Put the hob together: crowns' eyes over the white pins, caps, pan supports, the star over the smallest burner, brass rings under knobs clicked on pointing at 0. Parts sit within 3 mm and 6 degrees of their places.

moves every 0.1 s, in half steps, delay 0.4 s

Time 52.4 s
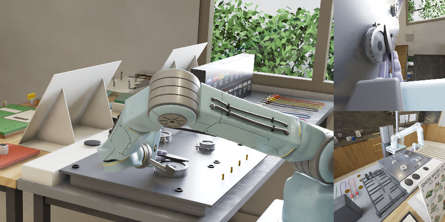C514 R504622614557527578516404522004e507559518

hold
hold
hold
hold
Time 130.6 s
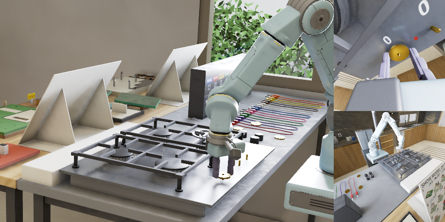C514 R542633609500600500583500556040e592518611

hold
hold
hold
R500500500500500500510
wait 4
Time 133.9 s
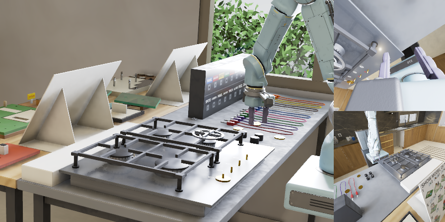C514 R580618709500600500583500556054e605501669

R557534604
R551548602e487548596
R547556597e490556597
R540556587e501554588
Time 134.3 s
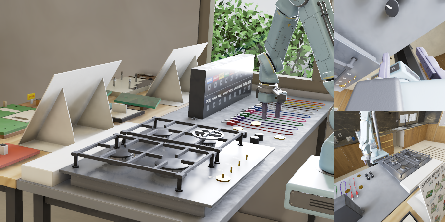C514 R595619733500600500583500556053e606504684

R532550569e505548573
R517542541e503536549
R506532517e500524529
R503516505e499512512
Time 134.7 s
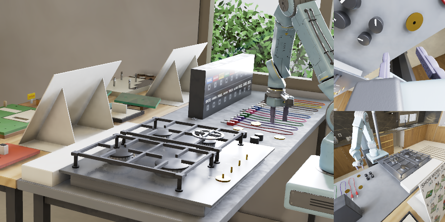C514 R606629755500600500583500556053e604514705

Re499502503
hold
R497500499499500498500
hold
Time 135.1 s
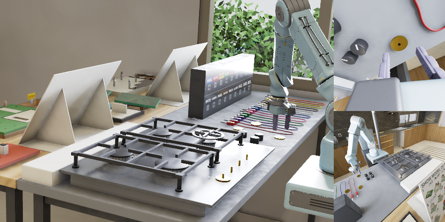C514 R611638765500600500583500556053e605522717

hold
R502500499
hold
hold
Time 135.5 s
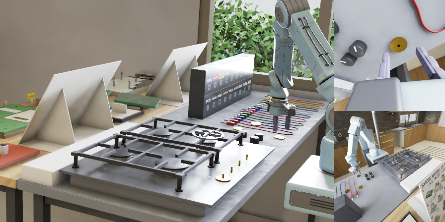C514 R611639766500600500583500556053e605523717

R500518500
R503536501
R503538501
R500528500501500502460
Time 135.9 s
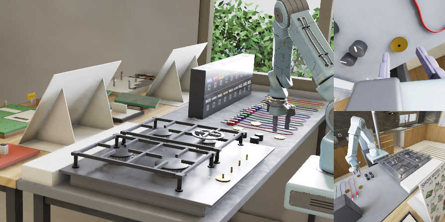C514 R611639765500600500583500556053e604523717

R502514499501500502460
R503504501500500500460
R502500504500500500460
hold
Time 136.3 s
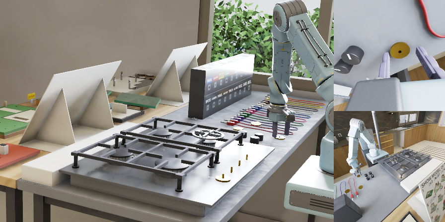C514 R611645766500600500583500556053e604526721

hold
hold
R497476495
R494452483
